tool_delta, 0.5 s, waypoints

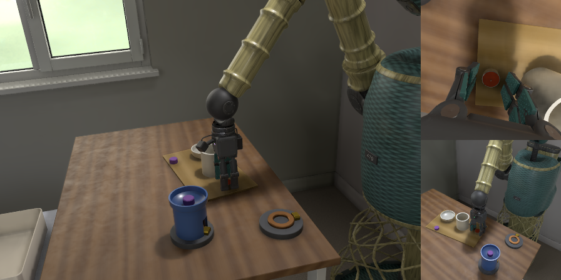R 8 572 996, 0 100 1, -22 -1 98, 57. Camera 1451, -3 41 91, 100 7 0

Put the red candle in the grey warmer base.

R500500505500500500474
